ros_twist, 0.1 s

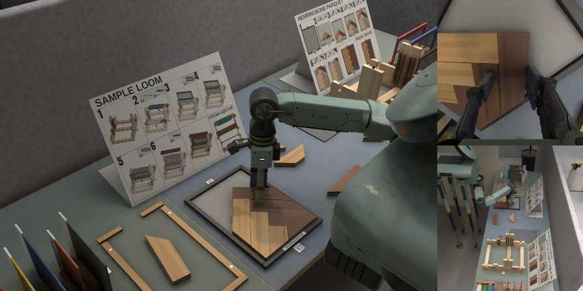R 571 -99 861, -9 8 -99, 70 -70 -13, 53. Base. Camera 16 565 1677, 58 -54 -62, -68 -73 0

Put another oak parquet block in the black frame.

twist: {linear: {x: 0.002, y: 0.004, z: 0.040}, angular: {x: 0.00, y: 0.00, z: 0.00}}
gripper: {position: 0.053}
cmd_vel: {linear: {x: 0.000, y: 0.000}, angular: {z: 0.00}}
